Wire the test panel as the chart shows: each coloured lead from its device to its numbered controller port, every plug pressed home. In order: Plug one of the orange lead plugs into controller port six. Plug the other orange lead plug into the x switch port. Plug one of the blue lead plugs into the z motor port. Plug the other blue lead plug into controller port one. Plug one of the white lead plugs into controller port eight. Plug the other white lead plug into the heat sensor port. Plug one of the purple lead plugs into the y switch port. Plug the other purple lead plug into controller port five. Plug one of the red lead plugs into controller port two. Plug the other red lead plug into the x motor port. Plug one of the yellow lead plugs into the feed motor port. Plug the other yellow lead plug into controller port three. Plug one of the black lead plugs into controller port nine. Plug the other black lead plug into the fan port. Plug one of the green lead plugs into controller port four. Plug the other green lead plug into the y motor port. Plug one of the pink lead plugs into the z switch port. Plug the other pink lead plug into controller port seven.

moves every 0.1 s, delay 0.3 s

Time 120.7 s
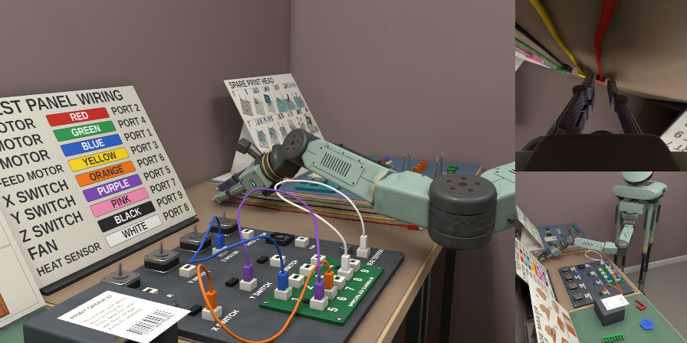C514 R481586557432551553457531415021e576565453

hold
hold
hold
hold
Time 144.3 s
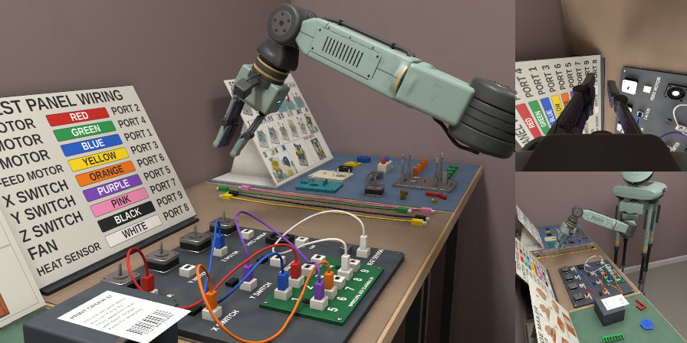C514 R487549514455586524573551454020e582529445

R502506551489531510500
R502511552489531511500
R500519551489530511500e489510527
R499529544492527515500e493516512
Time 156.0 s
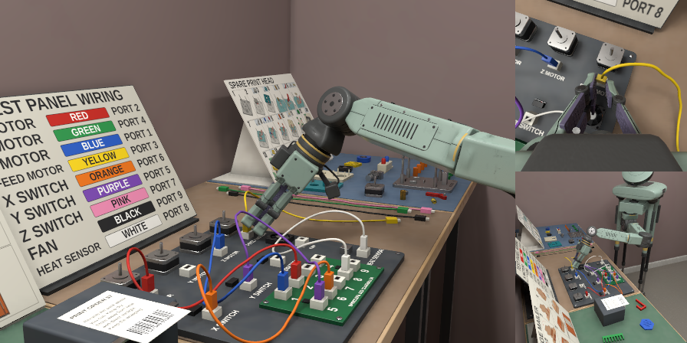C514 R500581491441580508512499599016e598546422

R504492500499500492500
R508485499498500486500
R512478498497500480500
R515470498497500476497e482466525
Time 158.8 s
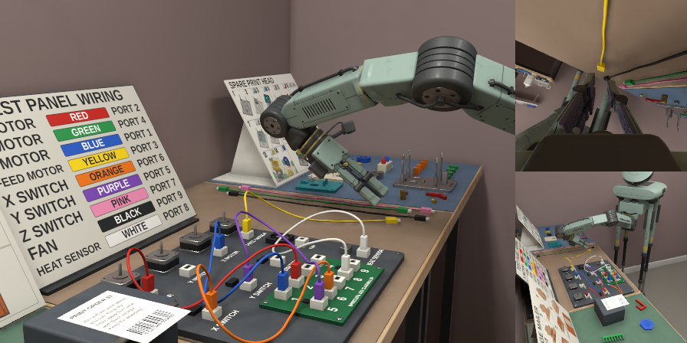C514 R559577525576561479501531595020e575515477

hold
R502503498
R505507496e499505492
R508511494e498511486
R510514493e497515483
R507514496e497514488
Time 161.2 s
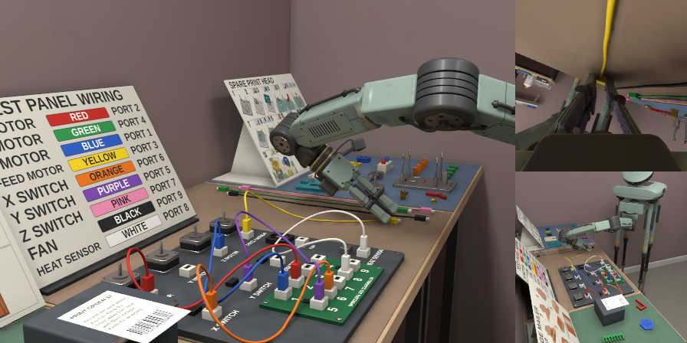C514 R564586522577561478502532595015e573523470

R502477498506500522500e520480466
R500470494508500527500e525483456
R498464488509500530500e529489451
R493459480509500532500e532498447
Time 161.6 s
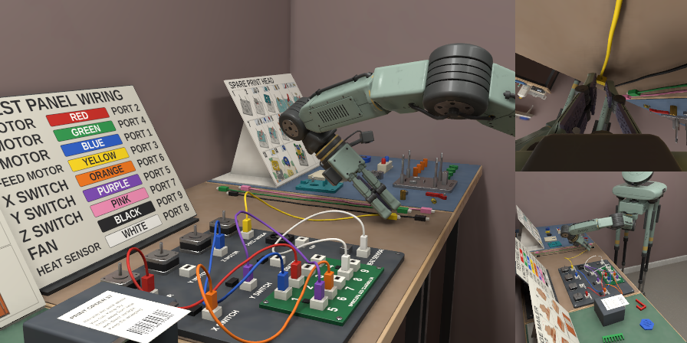C514 R564582523566572481498527596015e577517464

R489459473508501531500e535501450
R486456468508503531500e543495454
R484454464507504530500
R480458460505505527500
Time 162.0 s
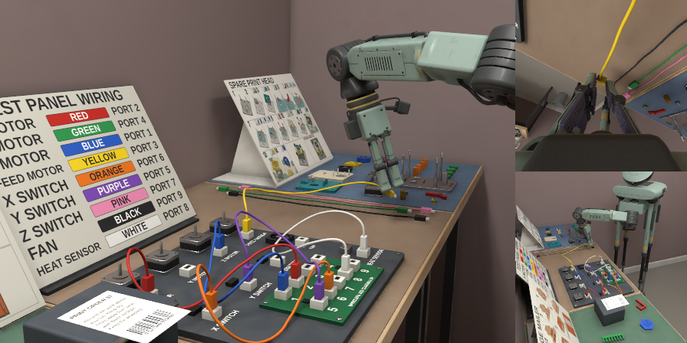C514 R563567517527596492489511599015e590512443

R476465455503505524500
R473477450501505521500e536519468
R469487446500506520500e535526469
R469496446499506518500e531532473
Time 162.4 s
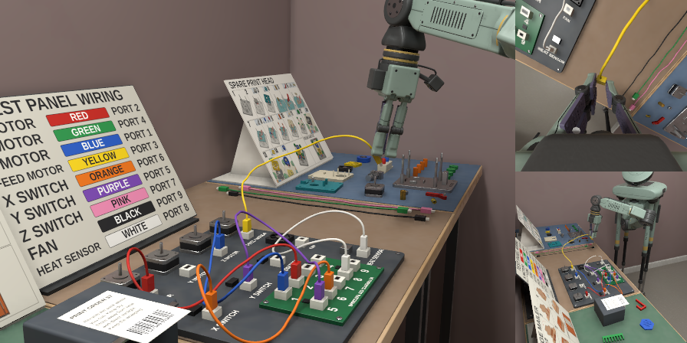C514 R556547501481598503494496600015e610511423

R468501445499505517500e529536476
R468503445499504515500e524534482
R467504445498504512500
R468511448498503508500
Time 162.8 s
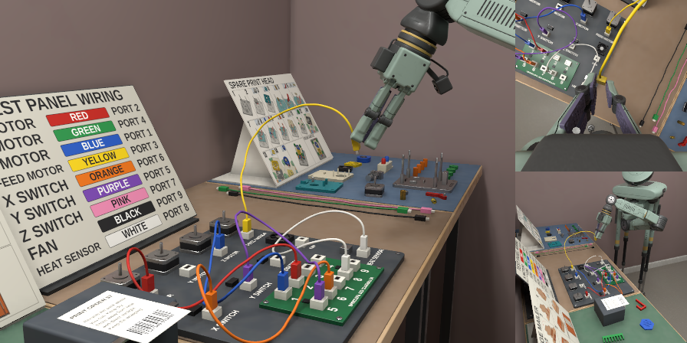C514 R543540478453588507504494600015e625522410

R470522452498502505500
R479539467498502502500e507529495
R489552484498502501500e509528496
R495552495
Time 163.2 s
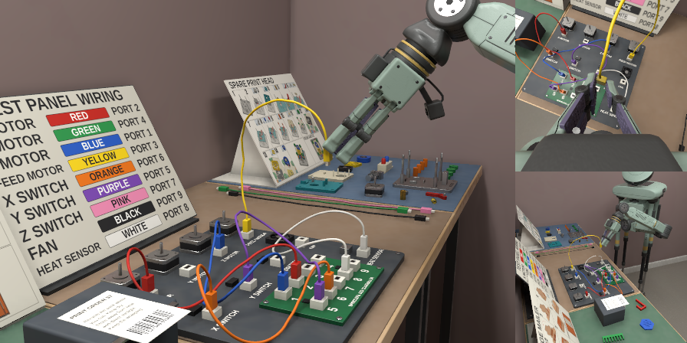C514 R529542454438578509511498599015e633537404

R498544501
R500534501
R500523501499500499500
R500514501
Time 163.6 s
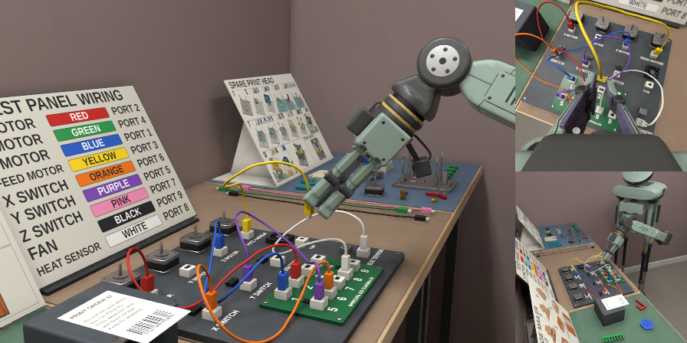C514 R523561445436576508513501599015e636550402

R500508501
hold
hold
hold
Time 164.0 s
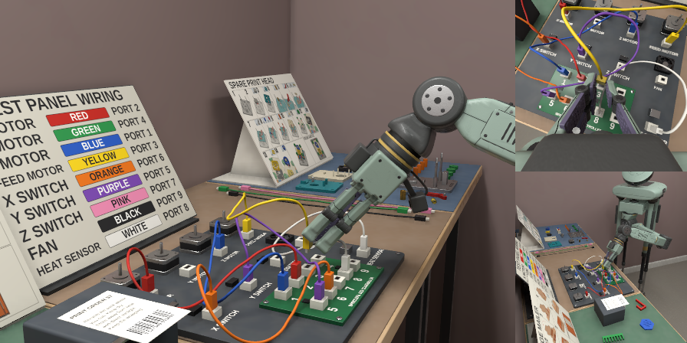C514 R523572445436577508513501599015e637557402

R500500500
hold
hold
hold
hold
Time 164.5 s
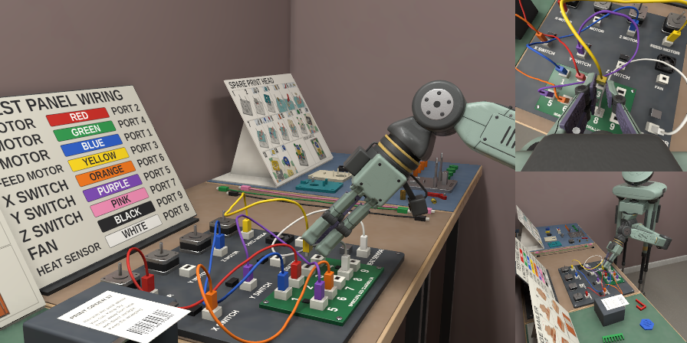C514 R523572445436577508513501599015e638557402

hold
R500503500500501500500
R500506499500501499500
R500508499
R500507500e501500500
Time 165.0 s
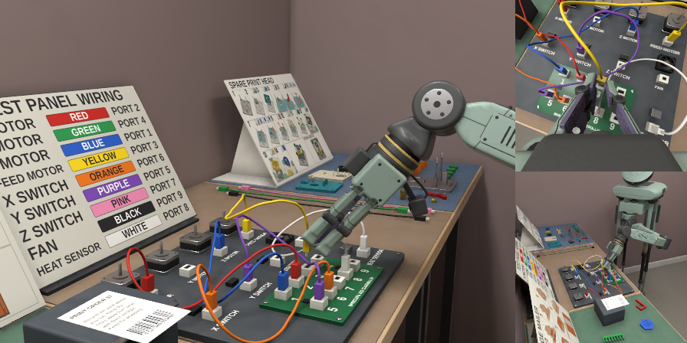C514 R523573445436577508514501599015e638557402

R500506500
R500505499
R500505500
R500506500
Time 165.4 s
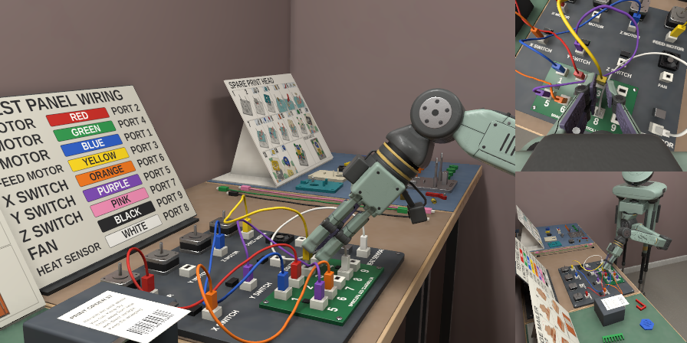C514 R523576445437577508514501599015e638558402

R500507500
R499509501
R498512501
R498513501
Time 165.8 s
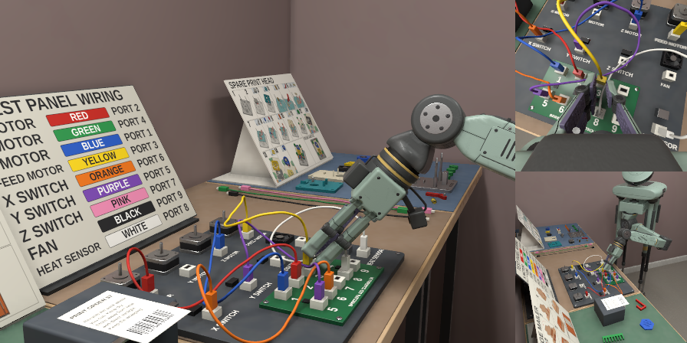C514 R523577445436577508514501599015e638559402

R498514501
R498513501
hold
hold
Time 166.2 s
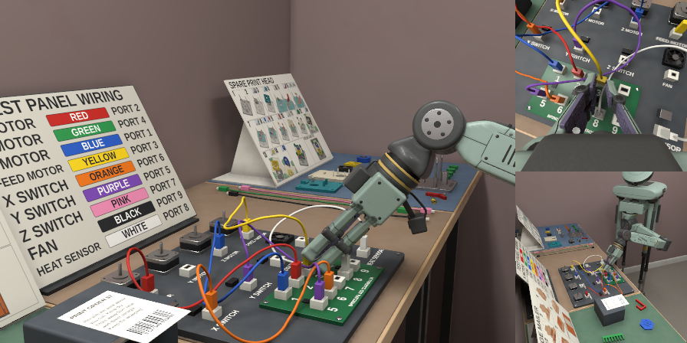C514 R523579445435576508514501599015e639561402

R498509501
R499505501
R499503500500501497500
R499501500
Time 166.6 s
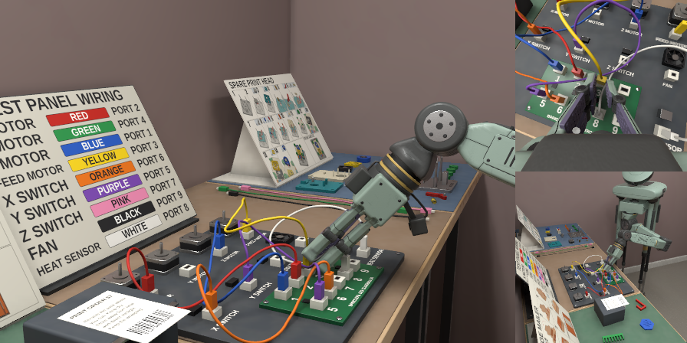C514 R523579445435575508514501599015e640562402

hold
hold
R499501500500500500510
R499501500500500500508
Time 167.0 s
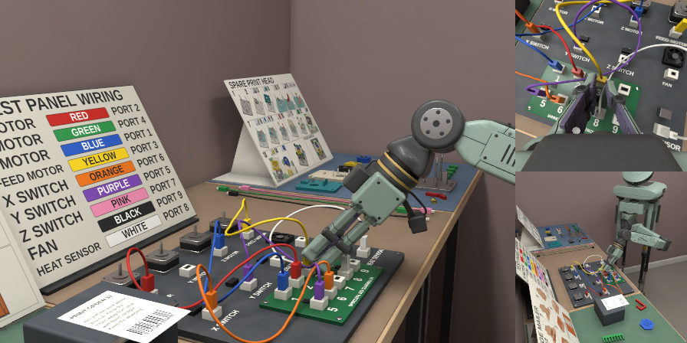C514 R523579445437577509515501599015e639561402

hold
hold
R504495500500500498500
R510488499500500496500e502484498
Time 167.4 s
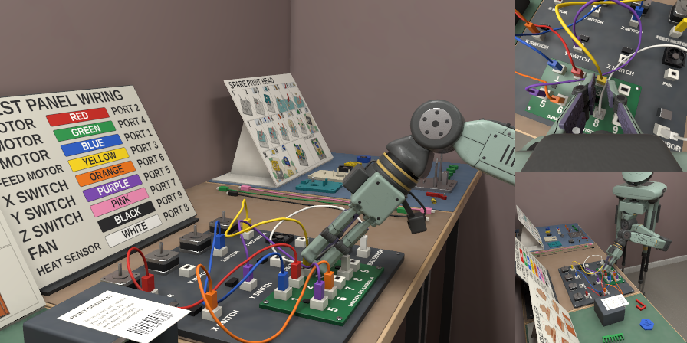C514 R523579445437577509515501599022e639561402

R517478498499500494493
R524467496499500492500
R526457496498501492500
R524448497498503495500e506463500
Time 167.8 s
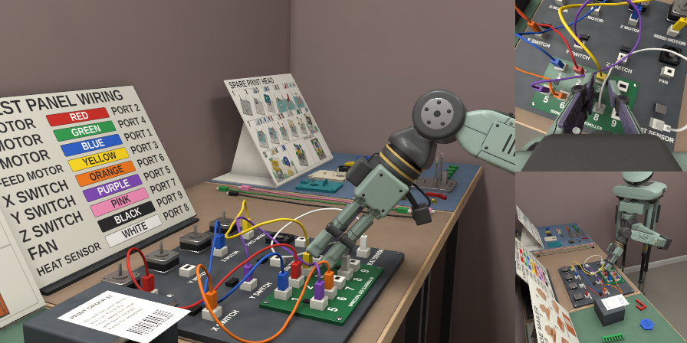C514 R526575444440580508515501599022e639558402

R517443505496506498500
R508443516493511499500
R497458534490518501500
R487483552488523502500e468480512
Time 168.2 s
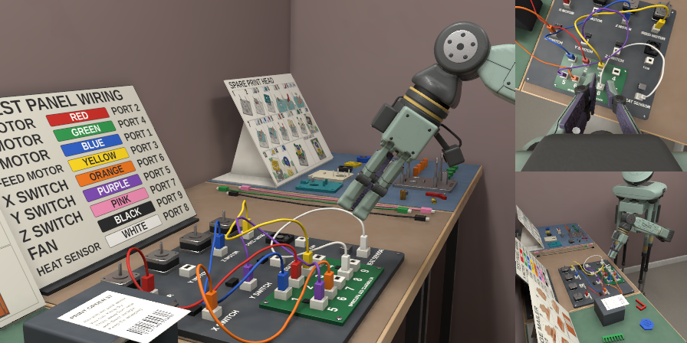C514 R536555443447585507518503598016e641544401

R483502559487527503500e464488514
R484507558487530503500e464495514
R486507554486532504500e466499514
R486506550486533506500e468501515
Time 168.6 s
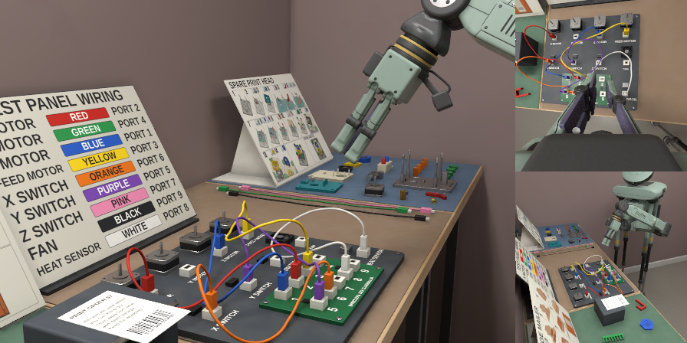C514 R534541460448585509545518587016e631531405

R487506546487533506500e471503515
R487506544488532507500e473503515
R488505542488531508500e476504514
R489505541487532509500e476505515
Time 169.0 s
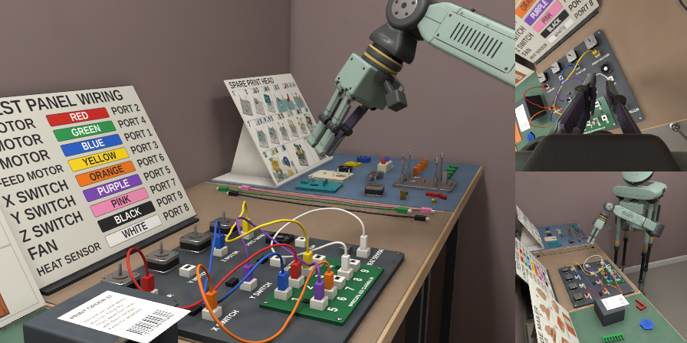C514 R527544483449584516578538550016e616530412

R489505541487532510500e477507515
R489505539488531511500e479504516
R489506540488531511500
R489506541488531513500
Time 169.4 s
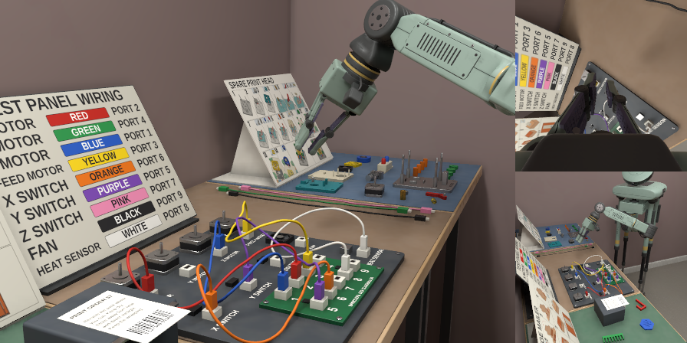C514 R522547502449582525585553501016e605531419

R489506541488530514500
R488505542487530515500e480502521
R487505545487530516500e481502521
R487506546488528517500e481503523
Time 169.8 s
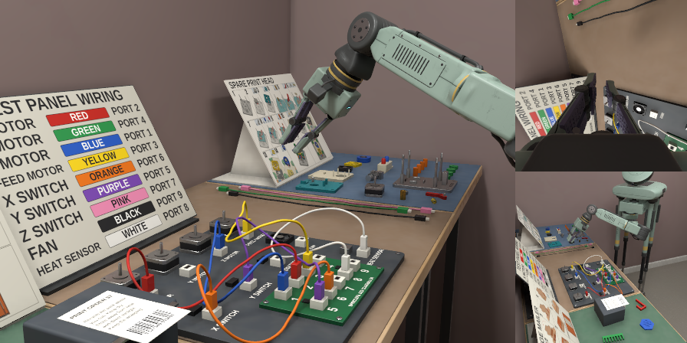C514 R517549520448578534563562454016e595533426

R485509548488527518500e480504526
R482514549488526520500e480506528
R477523550488525521500
R472532545489522521500
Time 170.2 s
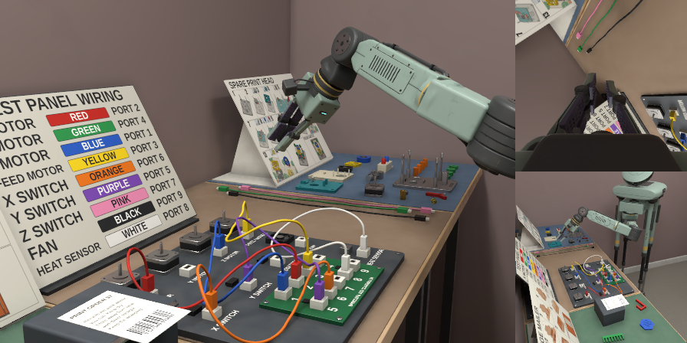C514 R512552540447573542520560422016e586535437

R471536536492517519500
R474536525494512517500
R479530515496508514500
R485523509498506510500e496513504
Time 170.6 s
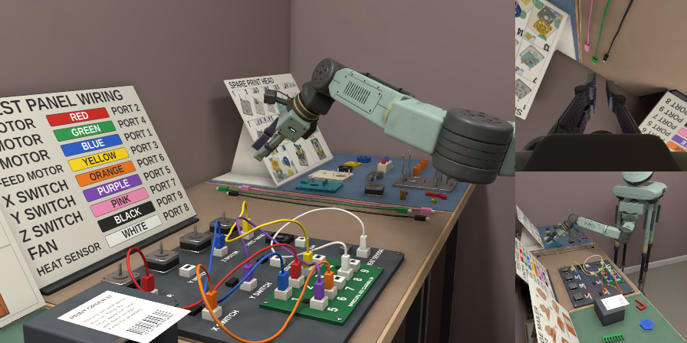C514 R501563561442565550474544414016e577540449

R489516504499503506500
R493509501500501503500
R496505500500501502500
hold
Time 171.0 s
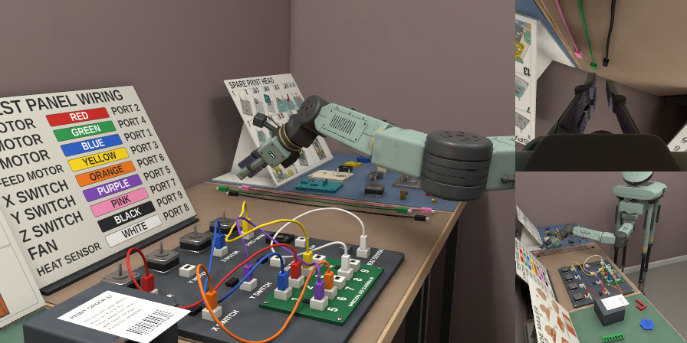C514 R493576568438557554457532416016e574548455

hold
hold
hold
hold
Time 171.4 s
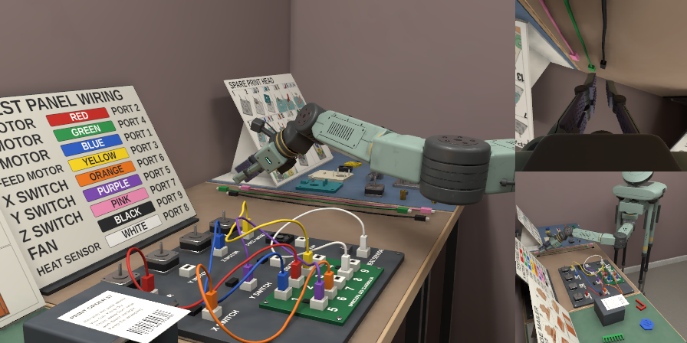C514 R491577568437556554455531416016e574550456

R499503502
R497506505500499500500
R494512508
R493515508500499499500
R495514506
R498511502
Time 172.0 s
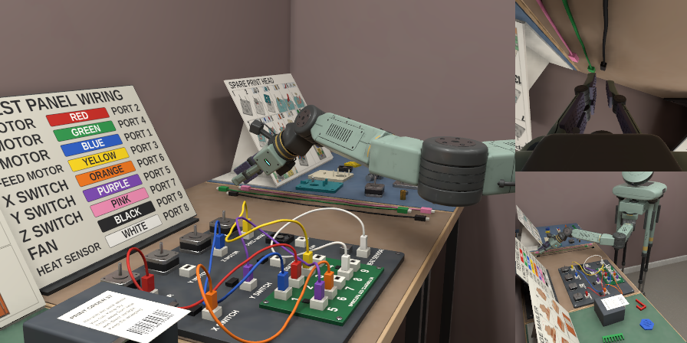C514 R490579569437556554456531416016e573550457

R497508501
R496505502
R498503502
R500501500
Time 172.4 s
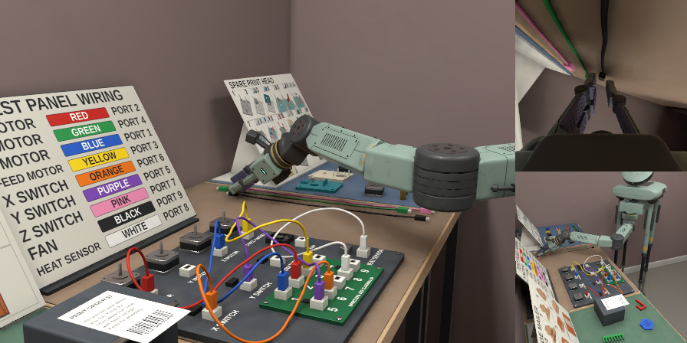C514 R488585571437556553457531416016e572554460

R501500499
R501500500500500500484
R500500500
hold
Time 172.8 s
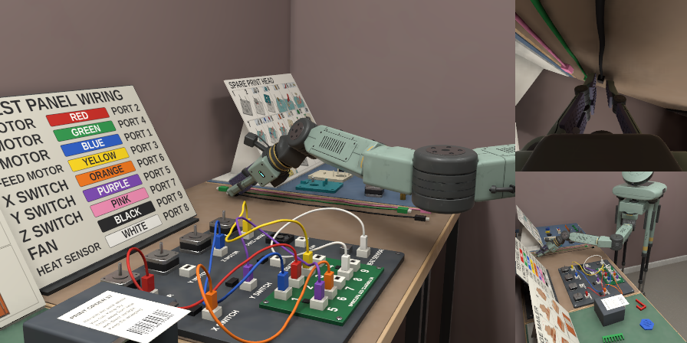C514 R487586572437556553457531416016e572554461

hold
hold
hold
hold
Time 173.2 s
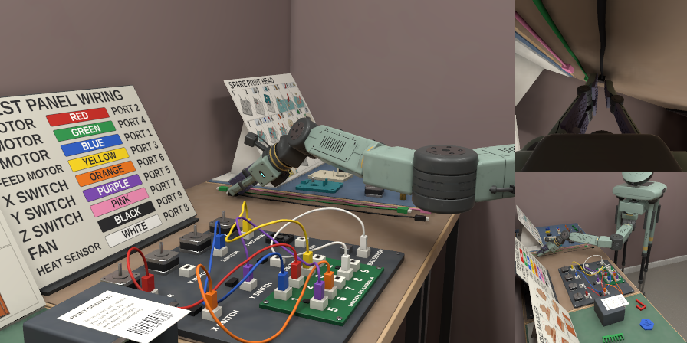C514 R488586572437556554456532416011e572555461

hold
hold
hold
R497492501497500497500
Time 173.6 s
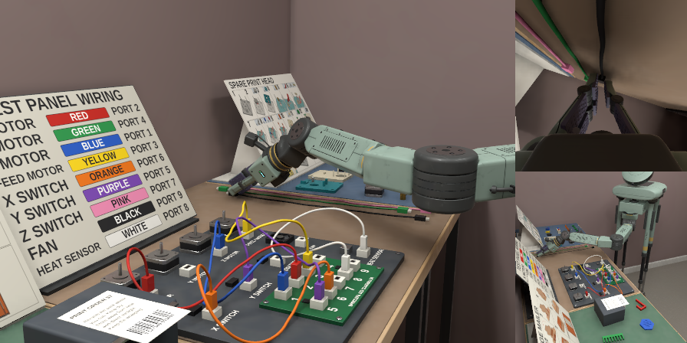C514 R488586572437556554457532416010e572555461

R494481502494500494500
R494467501493500492500
R498458495493499492500
R507452482495495491500e503463502
R516451469498491491500e509464486
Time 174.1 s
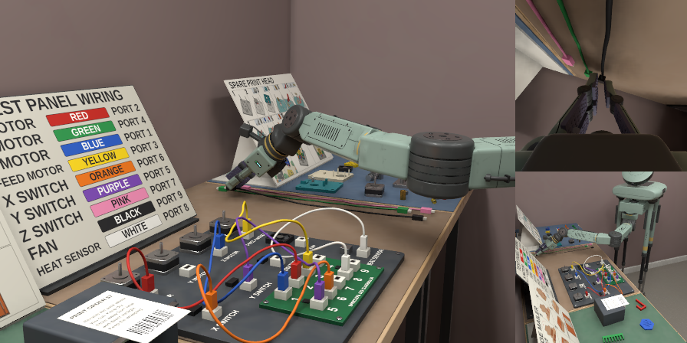C514 R486580572440563550458529414010e571549464

R520453463502487490500e512468479
R521454461505482488500e514470479
R522458457508476487500e517473476
R523466454510473487500e519477473
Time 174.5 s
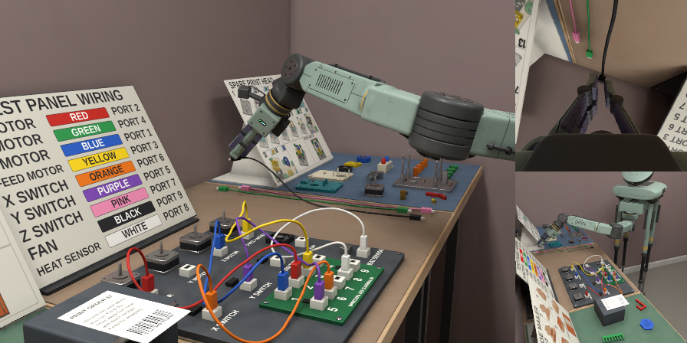C514 R490559563445572542471530409010e572534464

R523477452512471488500e520483470
R522487452513470488500e521489468
R520494453514469489500e522494468
R520498453515468490500e523497468
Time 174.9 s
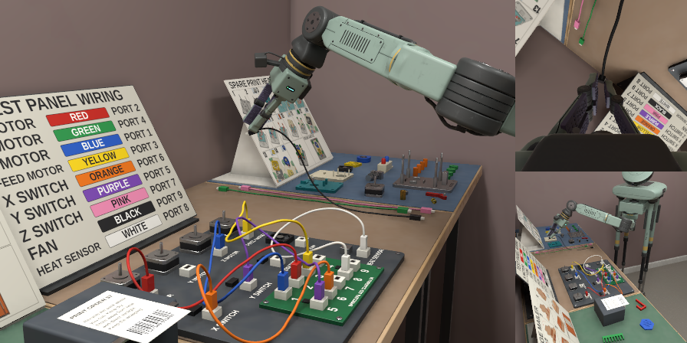C514 R500542543446578532511544411010e579522453

R519501454515468491500e524499469
R518501456515469492500e525499471
R518501458515470493500e525500473
R518501458515469494500e526501474
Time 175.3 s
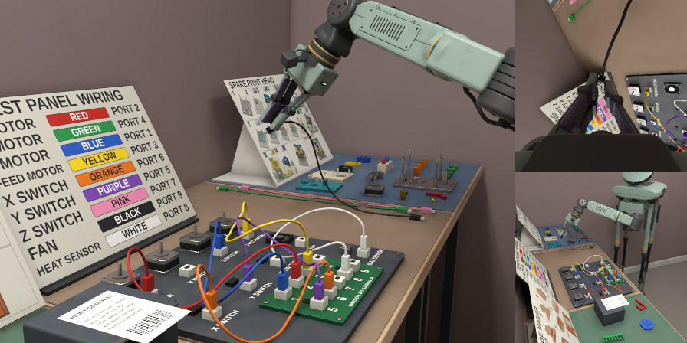C514 R509540523445580523555556438010e589519439

R518501458516469495500e527503475
R518501458517469495500e529504475
R518501457517469495500e531504476
R518500457517470496500e531506478
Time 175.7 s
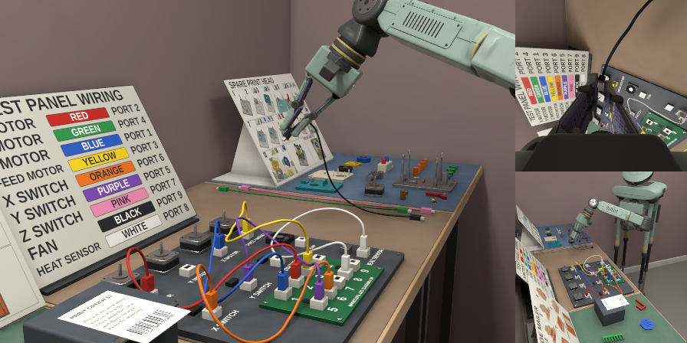C514 R518540504443581516579559483010e601519426

R519500457517471497500e533508478
R520500456517470497500e535509479
R521500452518470497500e538511480
R521501450519471498500e541514481
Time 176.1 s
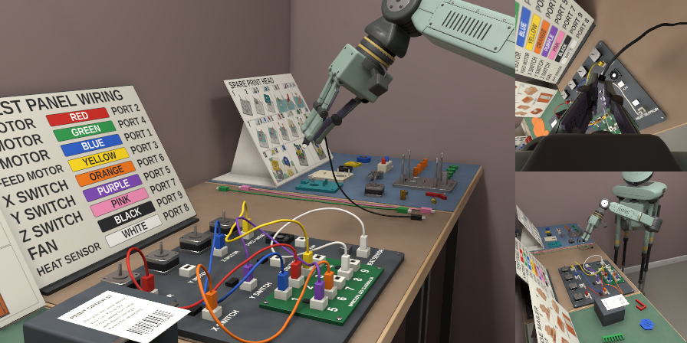C514 R526540486442581511578551536010e614521416

R522507448519472498500e543518482
R522517449518473497500e541525484
R516534463518474497500e534531487
R509550478518475498500e526534491
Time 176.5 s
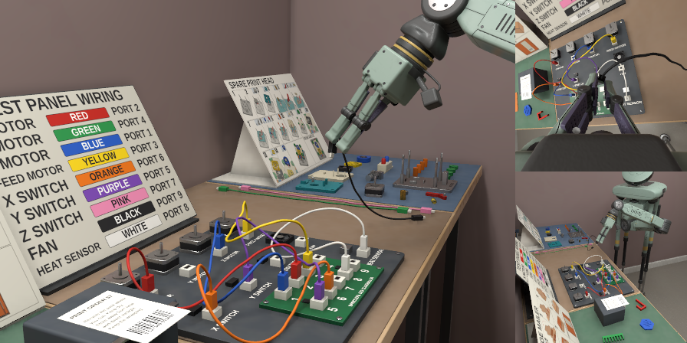C514 R535540464441580507553532578010e631527406

R503552491513482499500e516531495
R501544498507490499500e507525498
R500533500e504517499
R500522500501499500500
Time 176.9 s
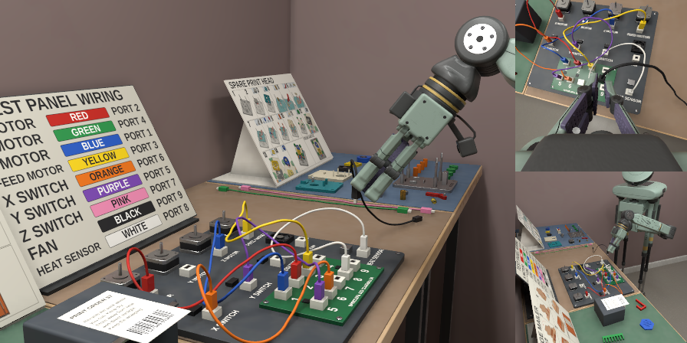C514 R541557450441580506519507598010e647540400

R501513500
R500507500
R500504500
hold
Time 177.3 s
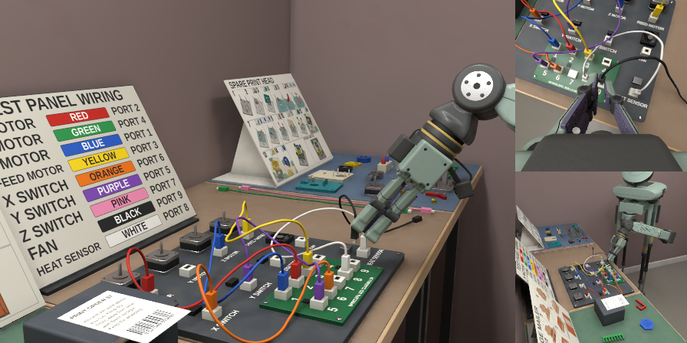C514 R541570450441580506513502599010e650549400

hold
hold
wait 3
R499505500501499499500
R498510500
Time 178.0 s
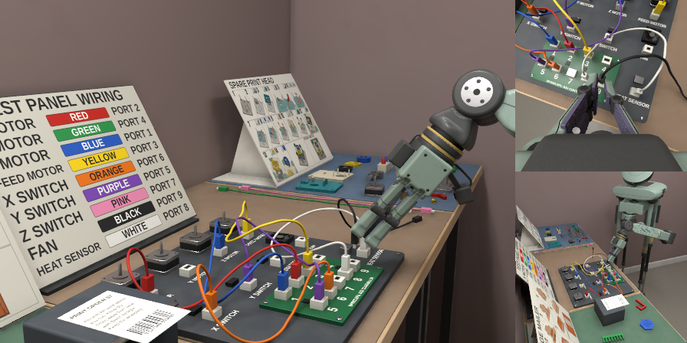C514 R541571450441580506514502599010e650550400

R499510499501499500500
R500507499501499500500
R500506500
R500505500
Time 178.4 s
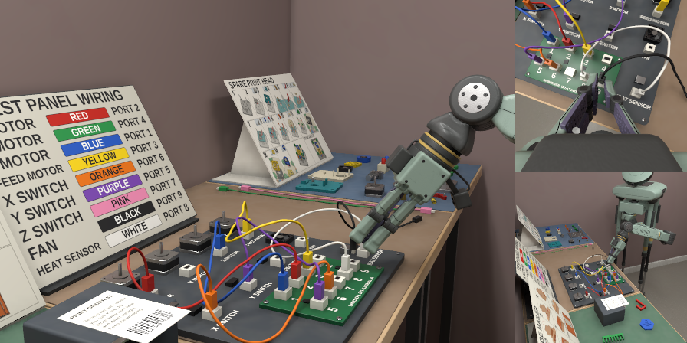C514 R541574450441581507513501599010e650552400

R500505500
R500506500
R499507500
R499509500
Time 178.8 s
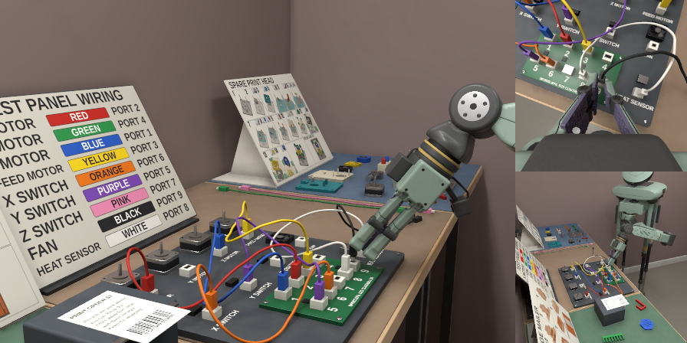C514 R541577450441581507512500599010e650554400

R498511500
R498513500
R498512501
R498512501
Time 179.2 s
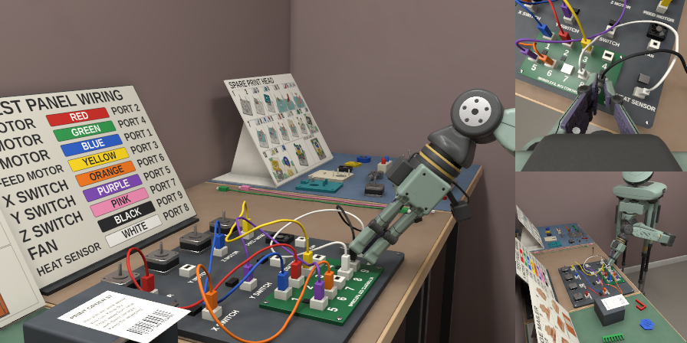C514 R541578450440580507512500599010e651555400

R498513501
R498512501
R498509500e497494500
R499505500e496494500
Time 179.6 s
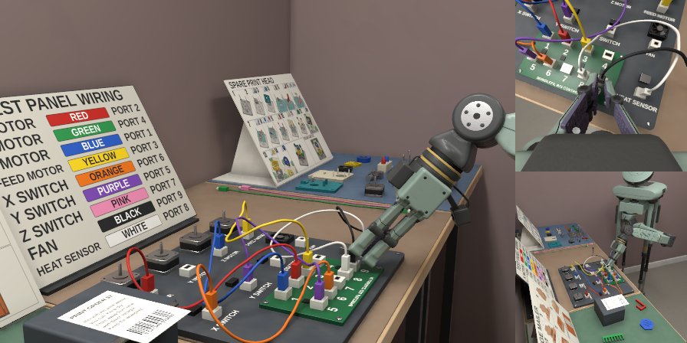C514 R541579450439579507512501599010e651557400

R499502500e495497500
R500501500e497498500
Re499496500
hold
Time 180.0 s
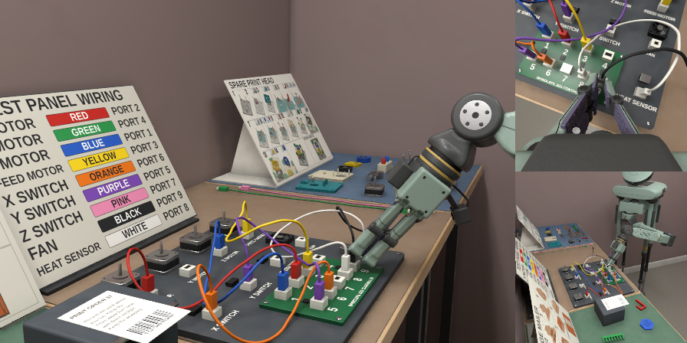C514 R541579450440580507512500599010e651555400

hold
hold
R500500500500500499510
R500500500500500499508
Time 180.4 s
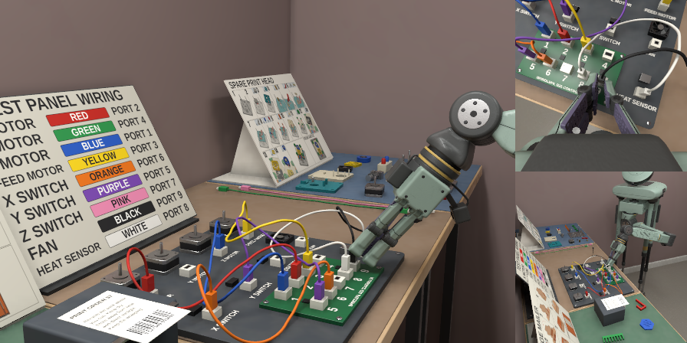C514 R541579450441580507512500599010e651555400

hold
hold
R501498500500500498500
R504493499499500493500
R508485499498500486500
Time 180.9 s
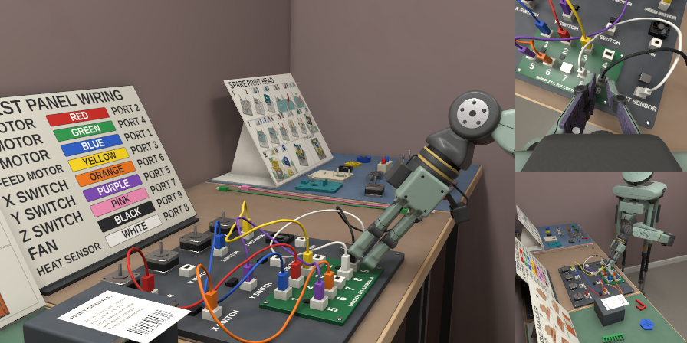C514 R541579450442581507512500599018e651554400

R512478498497500480500
R515470498497500476497
R517462498497500474500e468450514
R515452500498499479500e474451516
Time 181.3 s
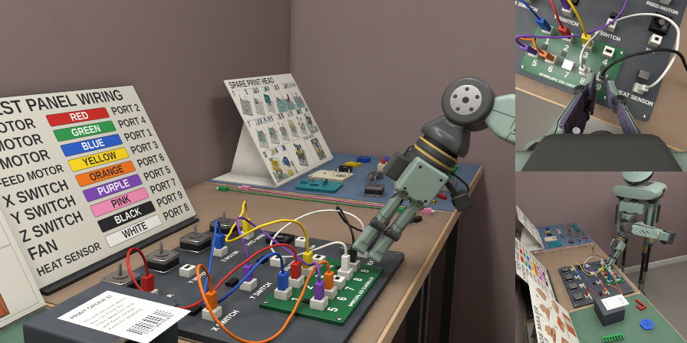C514 R543576449451587506512500599018e647548400

R509443501499497488500e483457516
R507448511500495495500e489465515
R510461530501493496500e489470515
R514480546503489495500e487476514
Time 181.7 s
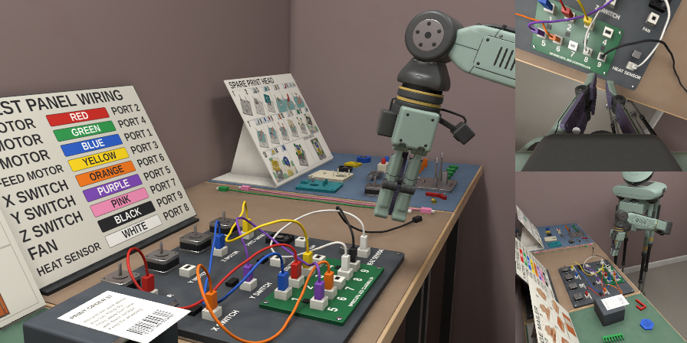C514 R549559449483599502511500599015e635527405

R517499555505484493500e486482513
R518511557506479491500e485486513
R517514559508475489500
R516513556509472487500e476502510
